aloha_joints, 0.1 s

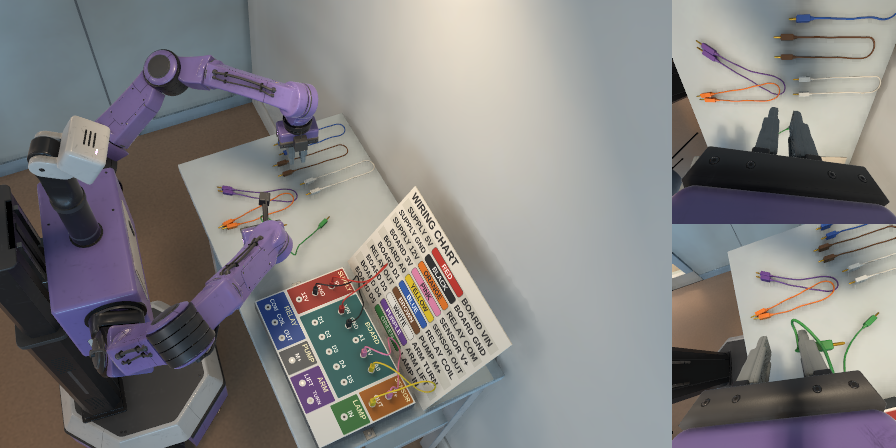R joints 156 25 35 118 17 -43 119, 417 -4 121, 0 65 -76, 100 -1 0, 40. L joints 124 27 70 74 -21 -118 -11, 561 150 170, 0 1 -100, 100 -6 0, 18. Torso joints 554. Base. Camera 256 -811 1454, 22 49 -84, 95 -32 6
[2.167, 0.474, 1.217, 1.289, -0.367, -2.060, -0.194, 0.20, 2.721, 0.434, 0.605, 2.062, 0.297, -0.743, 2.077, 0.42, 0.554, 0.000, 0.000, 0.000]

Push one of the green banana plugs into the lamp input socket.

[1.983, 0.292, 1.348, 1.096, -0.501, -2.043, -0.618, 0.20, 2.722, 0.437, 0.606, 2.061, 0.298, -0.746, 2.077, 0.42, 0.554, 0.000, 0.000, 0.000]
